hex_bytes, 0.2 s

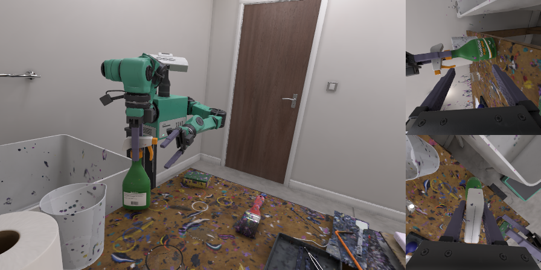R -170 241 589, 0 100 0, -5 0 100, 32. L -105 286 704, -39 31 -87, 13 95 28, 80. Camera 418, 2 27 96, 100 -8 0

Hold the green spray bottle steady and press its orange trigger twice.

7E28268047FB800637C12800800800800800800000
